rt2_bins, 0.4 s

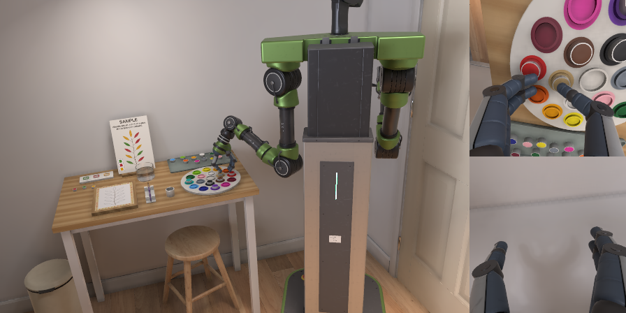R 617 -225 1155, 99 0 -12, 12 -1 99, 126, tips 0 -75 146, 12 74 147, -12 74 147. L 207 530 843, 3 -3 -100, -52 86 -4, 30, tips 0 23 143, 12 -24 146, -12 -24 147. Base. Camera -1658 30 1746, 89 21 -40, 20 -98 -7

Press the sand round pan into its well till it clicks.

0 129 128 128 128 128 128 0 128 128 128 128 128 128 128 128 128 131 131 149 128 128 128 137 128 139 128 128 119 127 128 122 128 128 128 128
